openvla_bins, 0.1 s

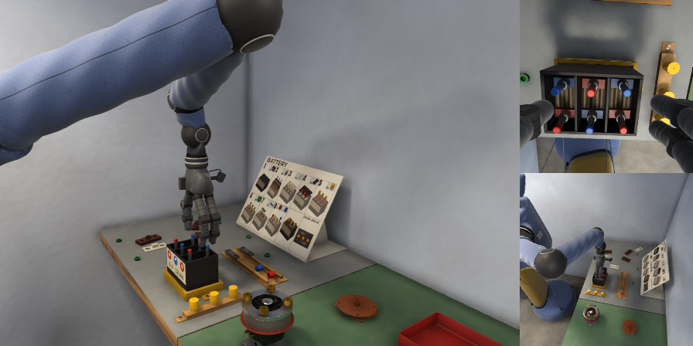R -168 157 1052, -1 98 20, 55 18 -81, 102, tips 0 -67 177, 15 55 178, -15 58 178. Base. Camera 558, 1 -97 -23

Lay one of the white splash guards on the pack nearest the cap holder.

126 126 134 128 128 128 138 128 130 128 128 125 125 128 125 127 128 128 128
